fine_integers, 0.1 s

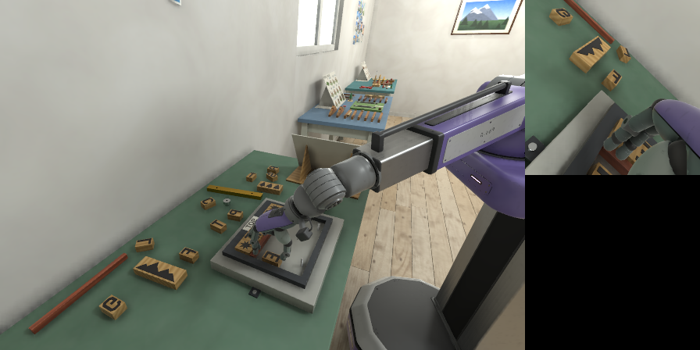R 662 290 74, 0 -1 -100, 97 -24 0, 54, tips 15 12 122, 24 81 123, 6 82 123, -8 30 73, -18 32 66. Base. Camera 609 737 536, 13 -87 -48, -99 -15 -1
66228,28991,7372,24720,19336,-134,5433,1518,1229,12208,2386,8113,12283,613,8211,12327,-829,2972,7273,-1820,3151,6611,0,0,0

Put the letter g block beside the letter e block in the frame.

68991,30424,8378,21629,22820,-214,5425,1528,1305,12225,2386,8161,12284,609,8162,12323,-829,3072,7573,-1784,3168,6977,-10,-1,0
